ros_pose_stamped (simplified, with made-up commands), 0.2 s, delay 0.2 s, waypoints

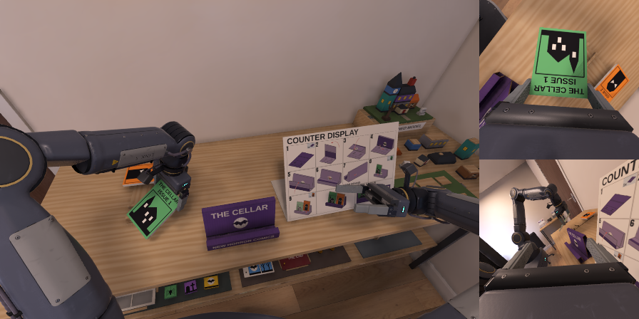R 426 -271 992, 0 100 1, 88 1 -48, 110. L 454 245 931, -3 30 -95, 62 75 21, 105. Base. Camera 55 4 1481, 72 4 -70, 6 -100 0
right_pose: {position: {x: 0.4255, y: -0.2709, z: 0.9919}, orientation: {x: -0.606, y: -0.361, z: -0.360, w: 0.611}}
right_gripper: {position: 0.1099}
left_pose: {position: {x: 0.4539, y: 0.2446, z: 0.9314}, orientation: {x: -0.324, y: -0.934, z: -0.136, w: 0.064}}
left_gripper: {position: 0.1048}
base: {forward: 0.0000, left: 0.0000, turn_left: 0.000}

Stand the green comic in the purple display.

right_pose: {position: {x: 0.4256, y: -0.2705, z: 0.9920}, orientation: {x: -0.604, y: -0.361, z: -0.358, w: 0.614}}
left_pose: {position: {x: 0.4352, y: 0.1588, z: 0.9638}, orientation: {x: -0.099, y: -0.983, z: -0.125, w: -0.090}}
left_gripper: {position: 0.0987}
base: {forward: -0.0002, left: -0.0002, turn_left: 0.000}
